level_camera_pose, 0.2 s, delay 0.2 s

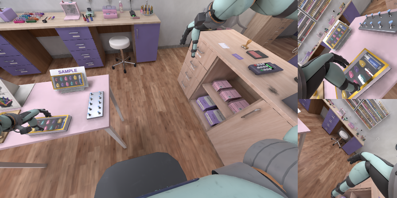R 163 205 396, 0 100 0, -23 0 97, 81, tips 13 -10 103, 18 89 104, 3 90 105. L -488 479 183, -4 100 -5, 17 -4 -99, 59, tips 12 -3 105, 18 -75 105, 4 -75 105. Base. Camera 528, 3 82 57, 100 -4 0
R541551349500600500477500597081t500500500i500500500m500500500 L378620296496600495517496401059t500500500i500500500m500500500 B500500500

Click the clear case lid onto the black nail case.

L378620296497600497516497401053t500498500i500502500m500502500
